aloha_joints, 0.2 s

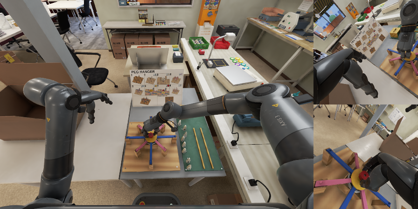R joints 75 39 -112 84 -32 26 90, 454 34 123, 0 4 -100, -17 98 4, 24, tips 16 26 123, 25 67 124, 6 65 124, -13 41 60. L joints 6 20 3 140 31 -106 2, 460 253 342, -1 1 -100, -94 34 1, 96, tips 17 13 122, 29 -106 123, 6 -107 125, -18 -107 121. Torso joints 750. Base. Head 0 49. Camera 129 -1 759, 66 0 -75, 0 -100 0
[0.097, 0.343, 0.059, 2.444, 0.533, -1.849, 0.036, 1.00, 0.017, 0.013, 0.122, 0.029, -0.106, 0.123, 0.006, -0.107, 0.125, -0.018, -0.107, 0.121, 1.307, 0.686, -1.946, 1.457, -0.561, 0.461, 1.575, 0.25, 0.016, 0.026, 0.123, 0.025, 0.067, 0.124, 0.006, 0.065, 0.124, -0.013, 0.041, 0.060, 0.750, 0.000, 0.000, 0.000, -0.001, 0.848]

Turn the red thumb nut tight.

[0.090, 0.343, 0.062, 2.441, 0.534, -1.842, 0.031, 1.00, 0.017, 0.013, 0.122, 0.029, -0.106, 0.123, 0.006, -0.107, 0.125, -0.018, -0.107, 0.121, 1.448, 0.695, -2.161, 1.688, -0.462, -0.080, 1.976, 0.09, 0.018, 0.037, 0.121, 0.025, 0.063, 0.123, 0.006, 0.060, 0.122, -0.013, 0.042, 0.057, 0.752, 0.000, 0.000, 0.000, -0.001, 0.848]
